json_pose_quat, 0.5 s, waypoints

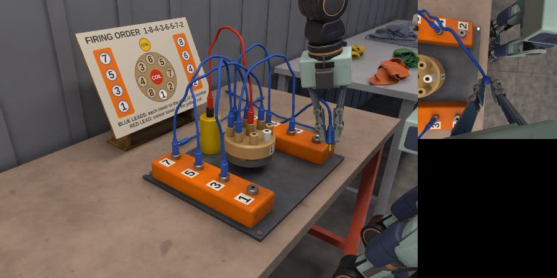R 216 303 978, -12 -19 -97, -93 -32 18, 16. Base. Camera -32 1007 1311, 58 -68 -45, -76 -65 0
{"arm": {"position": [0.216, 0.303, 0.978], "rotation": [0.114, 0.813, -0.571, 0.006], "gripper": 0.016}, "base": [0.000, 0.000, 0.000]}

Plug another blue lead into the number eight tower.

{"arm": {"position": [0.277, 0.355, 0.998], "rotation": [0.141, 0.832, -0.516, 0.146], "gripper": 0.000}}
